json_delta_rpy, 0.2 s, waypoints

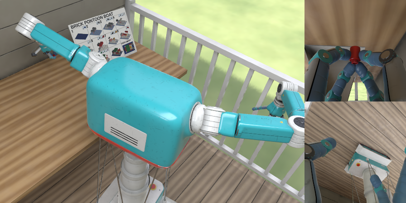R 440 -493 129, 0 1 -100, -95 31 1, 75, tips 0 -44 123, 96 0 108, 0 44 123, -96 0 109. L 257 735 109, 45 -8 -89, -48 82 -31, 8, tips 0 16 122, 17 0 122, 0 -6 118, -7 0 118. Base. Camera -756 -383 1134, 67 30 -68, 49 -87 10

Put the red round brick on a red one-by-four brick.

{"right": {"position": {"x": 0.4, "y": -1.1, "z": -0.1}, "rotation": {"roll": -0.3, "pitch": 0.0, "yaw": 0.2}, "thumb": {"thumb_x": 0.0, "thumb_y": -0.2, "thumb_z": 0.0}, "index": {"index_x": 0.0, "index_y": 0.0, "index_z": 0.2}, "middle": {"middle_x": 0.0, "middle_y": 0.3, "middle_z": 0.3}, "ring": {"ring_x": 0.8, "ring_y": 0.0, "ring_z": 0.3}}, "left": {"position": {"x": -23.7, "y": -59.5, "z": 20.0}, "rotation": {"roll": 0.2, "pitch": 2.5, "yaw": -20.1}, "grip": 0.00, "thumb": {"thumb_x": 0.0, "thumb_y": -11.9, "thumb_z": -6.2}, "index": {"index_x": -17.1, "index_y": 0.0, "index_z": -9.3}, "middle": {"middle_x": 0.0, "middle_y": 6.6, "middle_z": -3.7}, "ring": {"ring_x": 7.0, "ring_y": 0.0, "ring_z": -4.5}}, "base": {"forward": 0.3, "left": 0.0, "turn_left": 0.0}}
